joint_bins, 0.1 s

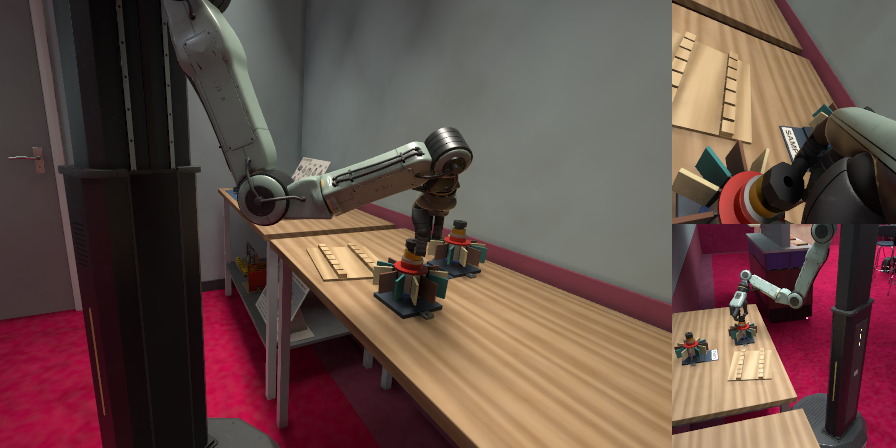R joints -21 15 99 40 -106 -70, 469 285 139, 0 2 -100, -26 97 2, 28, tips 22 25 128, 22 91 131, 8 53 89, -13 48 80. Torso joints 768. Base. Camera 623 -440 372, -45 86 -24, 88 47 6

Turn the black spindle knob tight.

121 129 126 126 132 132 57 128 128 128 128 128 128 128 128 128 128 128 128 128 128 128 128
